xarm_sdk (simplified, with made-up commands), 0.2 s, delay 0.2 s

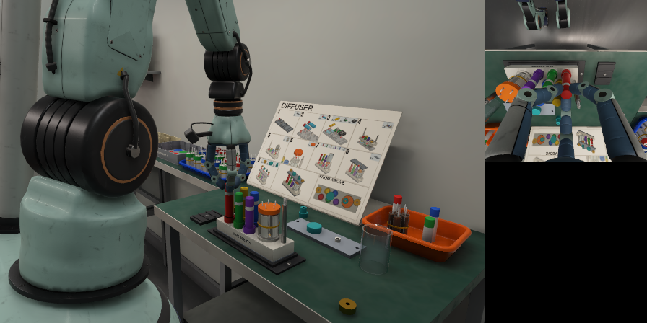R 272 115 126, 0 0 -100, 52 85 0, 12, tips 0 -14 146, 12 7 146, -13 7 146. Base. Camera -169 -441 360, 63 73 -25, 76 -65 0
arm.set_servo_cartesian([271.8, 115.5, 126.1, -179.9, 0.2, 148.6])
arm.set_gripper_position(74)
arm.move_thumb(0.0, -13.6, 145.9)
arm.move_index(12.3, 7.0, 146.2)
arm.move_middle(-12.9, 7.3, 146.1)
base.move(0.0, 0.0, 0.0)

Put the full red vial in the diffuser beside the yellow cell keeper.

arm.set_servo_cartesian([271.5, 115.5, 117.0, -180.0, 0.2, 148.6])
arm.set_gripper_position(3)
arm.move_thumb(0.0, -4.1, 141.1)
arm.move_index(-0.3, -0.6, 138.8)
arm.move_middle(-0.1, -0.3, 138.5)
base.move(-0.1, 0.0, 0.0)
